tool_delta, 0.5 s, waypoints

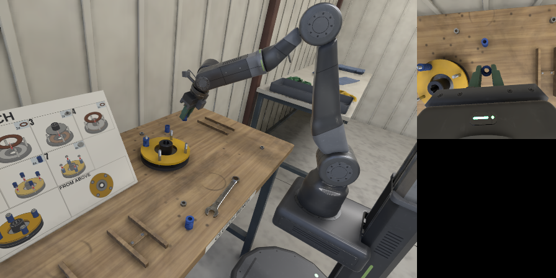R -41 422 922, -34 91 23, 56 0 83, 21. Base. Camera 536, 7 49 87, 99 -13 0

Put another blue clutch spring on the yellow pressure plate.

R443310465515501466479 B500500500
